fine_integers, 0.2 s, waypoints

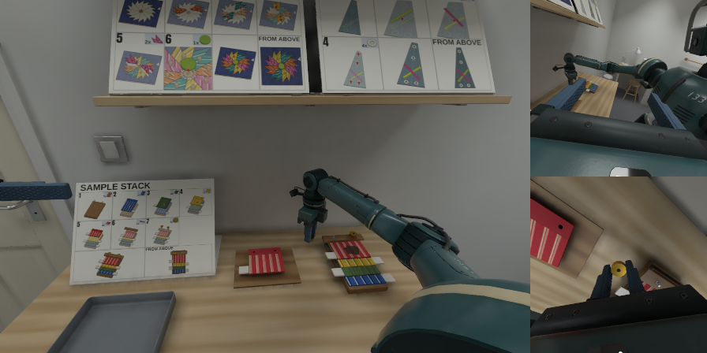R 489 -494 72, -2 1 -100, 31 -95 -2, 25. L 397 61 414, -39 -92 -7, -92 39 3, 110. Base. Camera 106 -52 535, 76 -51 -39, -56 -83 0
48880,-49445,7210,-30844,-4947,258,2497,39679,6084,41430,9639,-14162,8622,11000,0,0,0

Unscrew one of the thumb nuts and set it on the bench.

48884,-49456,4551,-31282,291,313,1906,39692,6079,41448,9639,-14161,8622,11000,-7,8,0
